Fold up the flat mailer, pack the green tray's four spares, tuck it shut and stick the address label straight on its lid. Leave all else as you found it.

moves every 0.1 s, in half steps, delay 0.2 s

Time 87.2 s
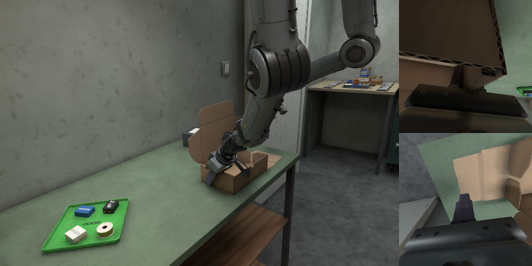C519 R570599513499600500432500427000e628507459 L502615452461584537432500427014e536509367

R505532503
R502510499
hold
hold
R505522497 L498520492502500501490
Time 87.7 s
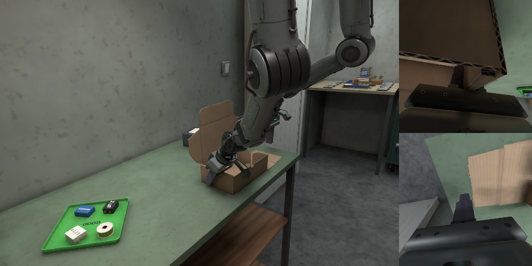C519 R575607518499600500432500427000e628506465 L502615452461584537432500427014e536509368

R509542495
R505544497
R501536498
R499528496
R498522494
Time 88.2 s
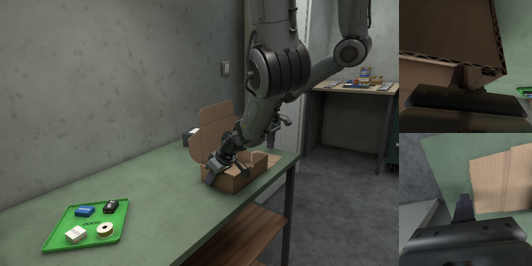C519 R576615518500600500432500427000e626507467 L502615452461584537432501427014e536509367

R494512493
R494504491
R495502489
R495500489
R496492493
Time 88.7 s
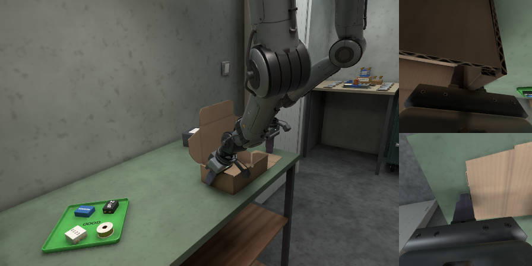C519 R574619516500600500432500427000e624507468 L502615452461584537432501427013e536509367

R497480495500500500500
R496470493
R493466489
R490462486
R487460481
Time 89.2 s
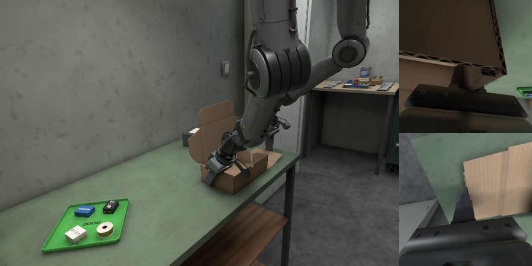C519 R574615516500600501432501427000e626507466 L502615452461584537432500427013e536509367

R481464476
R475470469
R469484463
R467496463499500502540
R476504471499500502540
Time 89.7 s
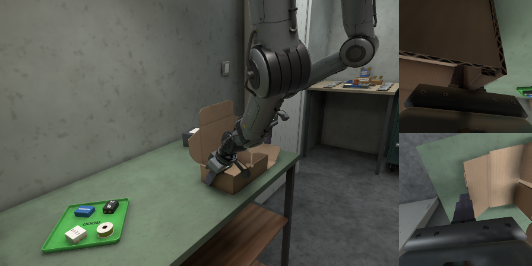C519 R570605511500600501432501427000e629507460 L502615452461584537432500427013e536509367

R492504486498500501540
R501502498498500501540
R501502498498500501540
R501502498500500500540
R501500498500500500529
